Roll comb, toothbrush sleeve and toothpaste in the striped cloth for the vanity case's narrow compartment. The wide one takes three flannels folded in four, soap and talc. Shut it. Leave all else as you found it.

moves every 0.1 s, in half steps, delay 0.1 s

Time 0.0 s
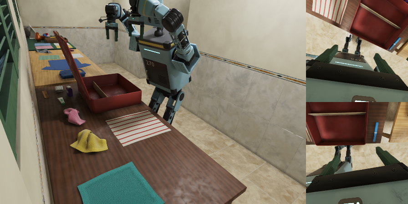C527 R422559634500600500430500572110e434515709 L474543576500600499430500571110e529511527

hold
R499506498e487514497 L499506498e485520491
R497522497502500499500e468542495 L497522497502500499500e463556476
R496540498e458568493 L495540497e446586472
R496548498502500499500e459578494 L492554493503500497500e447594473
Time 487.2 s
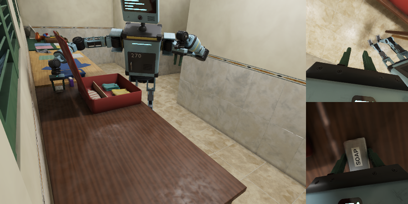C527 R314661599516594470411500454062e337578679 L554592599494600493426500567036e612577643

R500500500500500500497
hold
R500500500500500500497
hold
R500500500500500500497
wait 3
R498480501
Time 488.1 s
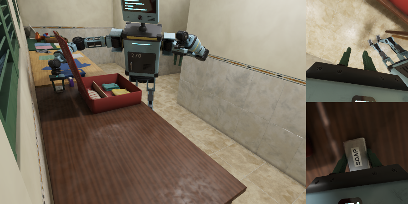C527 R314661599516594470411500454058e337578679 L554592599494600493426500567036e612577643

R497456503
R493436508
R490426516
R486422524
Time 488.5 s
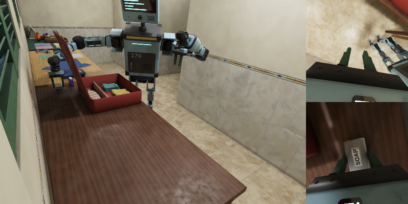C527 R314653600516594470411500454058e336576682 L554592599494600493426500567036e612577642

R488428533
R489430540
R493432542
R511442545500500500500e500492557 Le500500500
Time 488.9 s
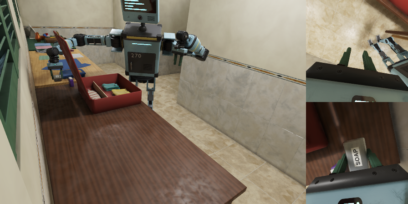C527 R311637607516594470411500454058e335571692 L554592599494600493426500567036e612577643

R531450547e502498566
R546462550
R554472551500498500500
R559480547
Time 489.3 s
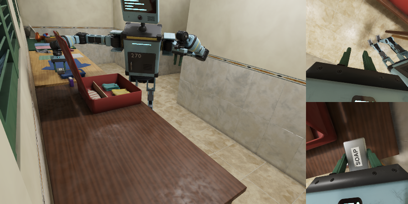C527 R317626617516594469411500454058e335570706 L554592599494600493426500567036e612577642

R562482545500498500500
R567486541
R571488537502496499500
R575490529
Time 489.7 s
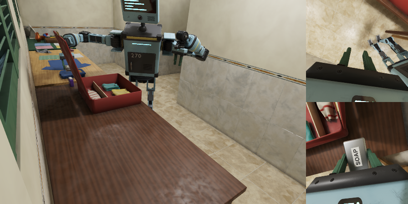C527 R331622627515594469412499453058e338568719 L554592599494600493426500567036e612577642

R577492522500496500500e509502526
R577494515e506504521
R577494509500498497500e503500510
R579498503502496499500e498500494
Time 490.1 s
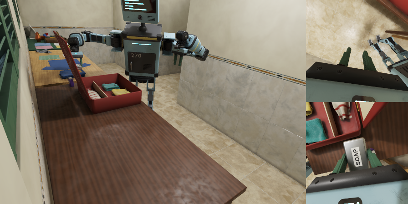C527 R348620632516594470413499451058e340568725 L554592599494600493426500567036e612577643

R580498494
R579500483500496500500
R577502474
R570502466499498498500
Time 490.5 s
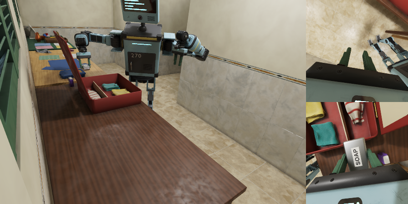C527 R365620630517594471414500449058e339567721 L554592600494600493426500567036e612577642

R569502462499498498500
R570502459
R567502456500496500500
R565502453
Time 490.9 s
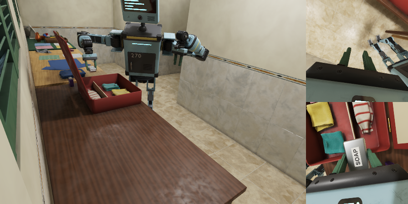C527 R381621622518594471415500448058e335568706 L554592599494600493426500567036e612577642

R563502451
R563504451
R562506450
R561508448
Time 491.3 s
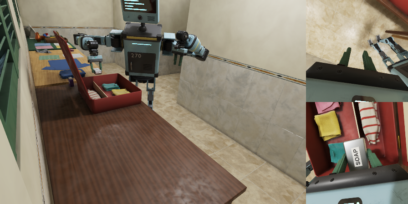C527 R394621611518594471415500447058e335571686 L554592599494600493426500567036e612577642

R560510447499500498500e525506410
R557512446
R556512445
R556516445
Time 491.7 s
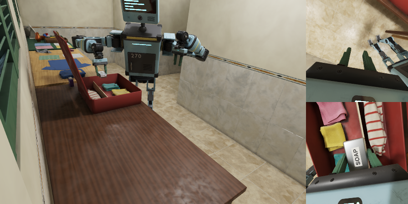C527 R407624599518594471415500447058e340573666 L554593599494600494426500567036e612577642

R553522444
R547534449
R539546456
R529552463
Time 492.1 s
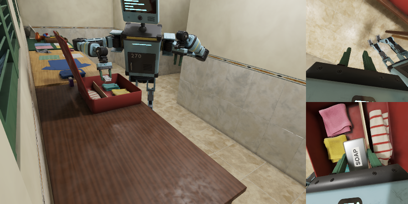C527 R418629587518594471416500446058e348576650 L554592599494600493426500567036e612577642

R523552471
R516544479
R511534486e513510487
R505518493
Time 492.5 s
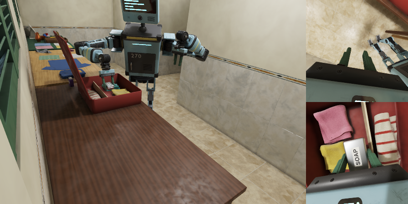C527 R423640580518594471416500446058e353582643 L554592599494600493426500567036e612577642

hold
hold
hold
R500508500
R500516500
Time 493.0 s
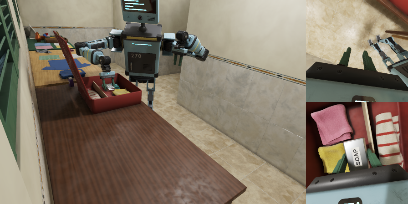C527 R424642579518594471416500446058e354582643 L554592599494600493426500567036e612577642

R498524501
R498530501
R500534500
R500532500
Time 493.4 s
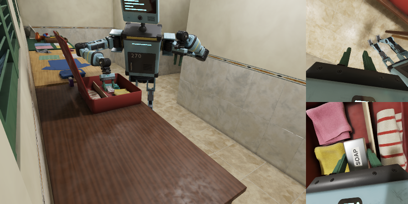C527 R424647579518594471416500446058e355584643 L554592599494600493426500567036e612577642

R500532500
R500530500
R500528500
R500526500
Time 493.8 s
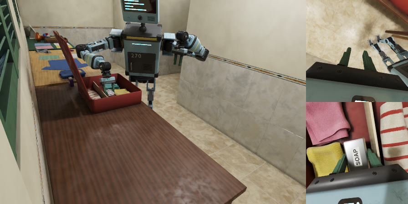C527 R424655579518594471416500446058e355587643 L554592599494600493426500567036e612577642

R500520500
R501516502
hold
R500502500
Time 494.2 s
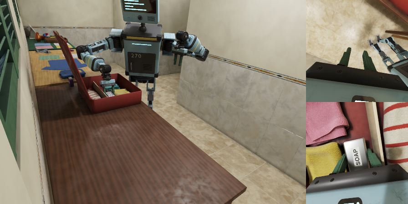C527 R424659579518594471416500446058e356590642 L554592599494600493426500567036e612577642

hold
hold
R500502500500500500506
hold
hold
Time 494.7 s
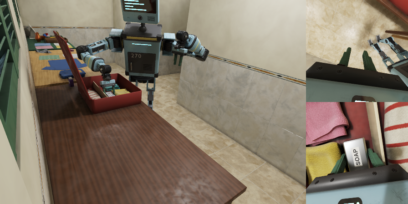C527 R424660579518594471416500446064e356590642 L554592599494600493426500567036e612577642

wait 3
R498478501
R497454503e491472502
R495432507
R492422512
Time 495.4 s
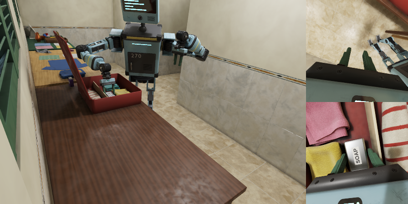C527 R424655579518594471416500446064e355587643 L554592599493600493426500567036e612577642

R485418520
R479422525
R468432536
R460444546
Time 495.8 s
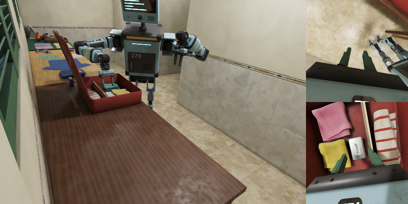C527 R421638583518594470416500446064e350580647 L554592599493600493426500567036e612577642

R452456552503500500500
R444468555
R439476558
R437482556501498502500
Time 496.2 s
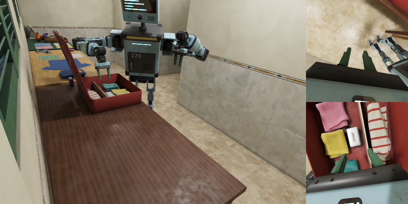C527 R411628595518594471415500447064e342575661 L554592599493600493426499567036e612577642

R436486557503498503500
R434490556504498502500
R433494554504498502500
R432496553
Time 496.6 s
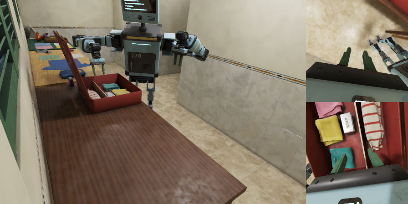C527 R397624607518595473416500446064e336572680 L554592599493600493426499567036e612577642

R431498551504500502500
R429500552504498502500
R428500548503498503500e502494586
R426500545503498503500
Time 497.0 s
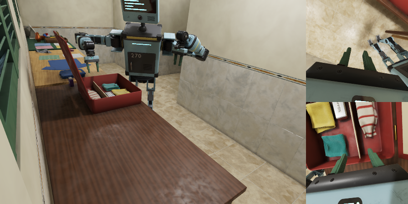C527 R382624619517595475417500445064e335569700 L554592599493600493426500567036e612577643

R426500542504498502500
R422500540505498503500
R421500536505498503500
R420500531e512496544
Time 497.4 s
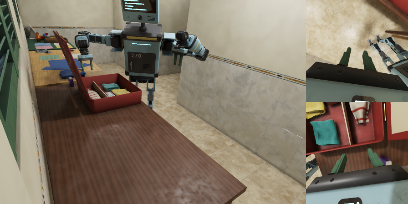C527 R366624629516596478418500443064e337567716 L554592599493600493426500567036e612577643

R416502524503498503500e510502531
R416506517504498505500e505502519
R417514508505498503500
R419524501504496502500
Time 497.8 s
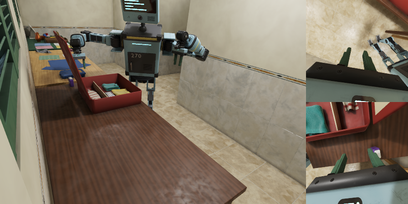C527 R348624635514597480419500442064e339567723 L554592600493600493426500567036e612577642

R428530494503496503500
R436530490
R450524489501498502500
R465518492
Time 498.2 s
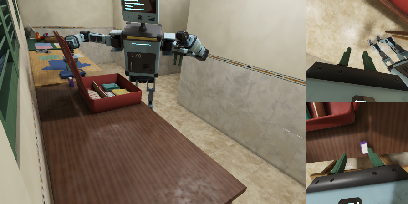C527 R332630635513598483420500440064e338567719 L554592599493600493426500567036e612577642

R481510495
hold
hold
hold
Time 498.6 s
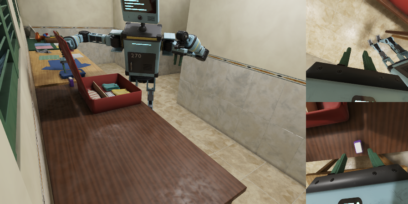C527 R327633634513598483420500440064e337567717 L554592599494600493426500567036e612577642

hold
R500512497501500502497
R501526494
R501538492500500500497e496510485
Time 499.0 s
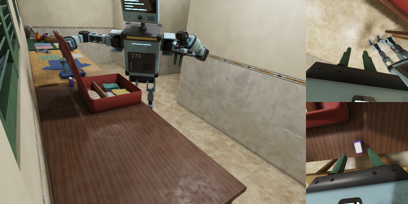C527 R327633633513598483420500440061e337567716 L554592599494600493426500567036e612577642

R501544492
R501546492499500498497
R502550496500500500500
R502544496500500500497
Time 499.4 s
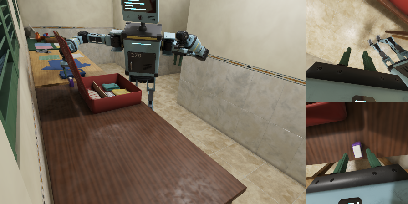C527 R327643632513598484420500440055e337568713 L554592599494600493426500567036e612577643

R502540499
R502532499
R500522500
R501512502
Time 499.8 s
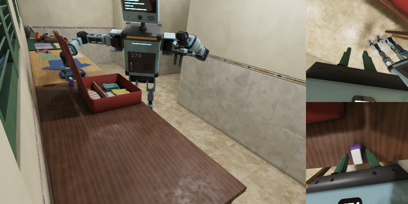C527 R327651631513598484420500440052e336569710 L554592599494600493426500567036e612577643

hold
R500500500498500501497
R500500500500500500497
R500500500500500500500
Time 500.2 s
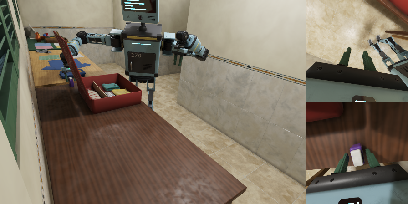C527 R327653631513598483420500440049e336569709 L554592599494600493426500567036e612577643

hold
hold
R500500500500500500497
hold
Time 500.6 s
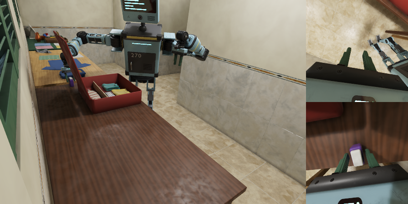C527 R327653631513598483420500440049e336569709 L554592599494600493426500567036e612577643

R500500500500500500497
hold
R500500500500500500497
hold
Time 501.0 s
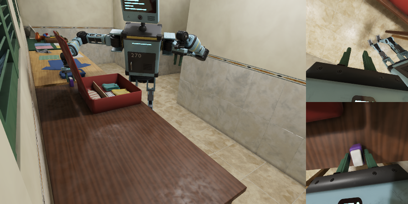C527 R327653631513598483420500440043e336569709 L554592599494600493426500567036e612577643

R500500500500500500497
hold
R500500500500500500497
hold
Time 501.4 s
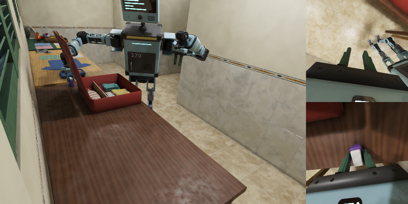C527 R327653631513598483420500440037e336569709 L554592599494600493426500567036e612577643

R500500500500500500497
hold
R500498500500500500497
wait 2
R500500500
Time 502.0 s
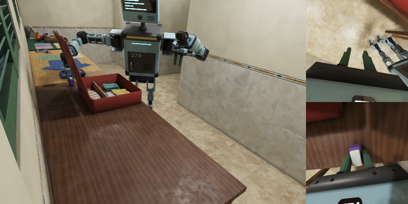C527 R327653631513598483420500440032e336569709 L554592599494600493426500567036e612577643

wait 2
R500480500
R500460500
R501440502
R504430502e505498522
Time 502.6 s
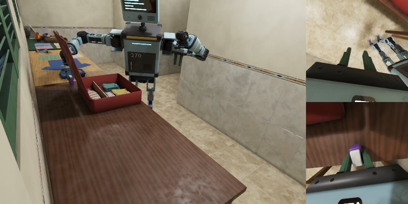C527 R327647631513598483420500440032e336568711 L554592599494600493426500567036e612577643

R510426502e505502522
R518428503e505500522
R527430504500502500500e504496517
R536438507e504496515
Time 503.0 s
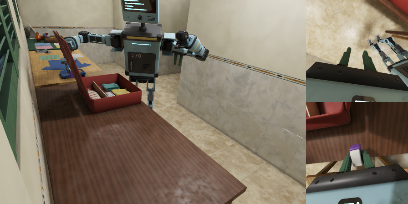C527 R330631632513598483420500440032e337568716 L554592599494600493426500567036e612577642

R548450505500504500500e504498515
R561462505e503498510
R568470501500502500500e501498504
R571480499502502499500e499500498
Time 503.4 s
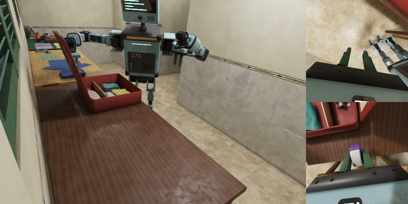C527 R342621633512598483419499442032e338567719 L554592599494600493426500567036e612577642

R572484493502502499500e496502485
R573488492500502500500
R574492486
R574498484500504500500
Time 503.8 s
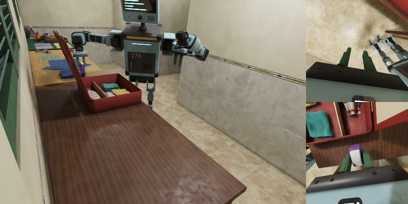C527 R357618631511598483418499443032e338567717 L554592599494600493426500567036e612577642

R572500478
R568500473500502497500
R569502470500502497500
R566504467500502500500
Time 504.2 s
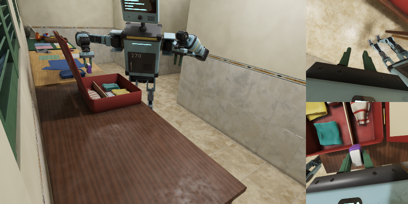C527 R373618626512598483416500445032e335568707 L554592599494600493426500567036e612577642

R566506464500502500500
R565506463499502498500
R563508460
R561508458
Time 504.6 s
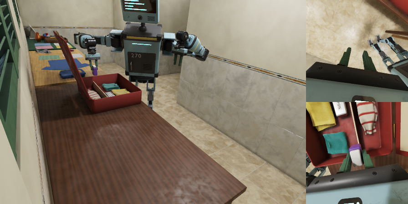C527 R387619617511598482416500446032e335569691 L554592599494600493426500567036e612577642

R559512455
R556516455e521508418
R553524454e524506424
R550528454
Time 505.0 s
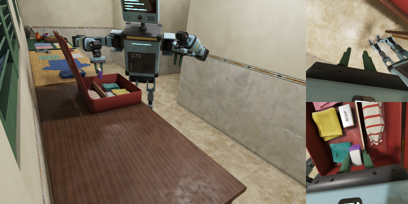C527 R400622607511598483416500446032e338572673 L554593599494600493426500567036e612577642

R547536457
R541544459
R529548469
R519550479
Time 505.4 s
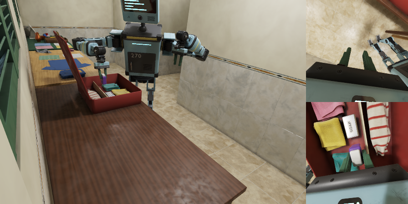C527 R409631598511598483416500446032e343575658 L554592599494600493426500567036e612577642

R508546488
R505534493
R500516497
R500504500
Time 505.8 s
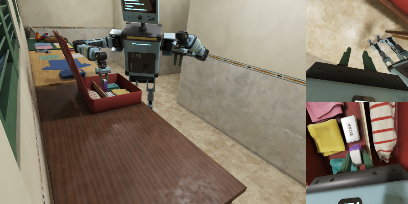C527 R411640595511598482416500446032e346580654 L554592599494600493426500567036e612577642

R500500500500502500500
hold
hold
R500508500
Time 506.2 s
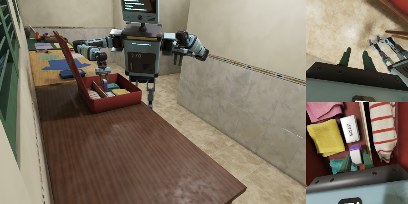C527 R411640595511598482415500447032e346580654 L554592599494600493426500567036e612577642

R501518502
R501528502
R500532500
R500536500
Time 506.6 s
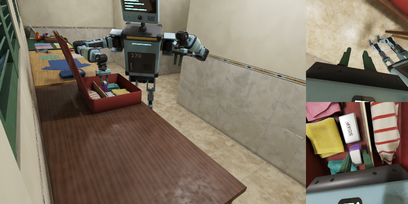C527 R411644595511598482415500447032e346581654 L554592599494600493426500567036e612577642

R500534500
R500526500
R500518500
R500510500
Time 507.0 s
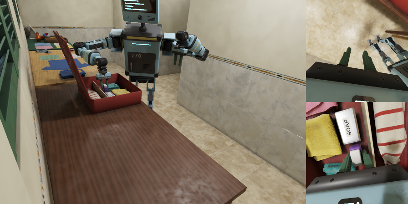C527 R411651595511598482415500447032e347584654 L554592599494600493426500567036e612577642

hold
hold
R498504501500500500510
hold
hold
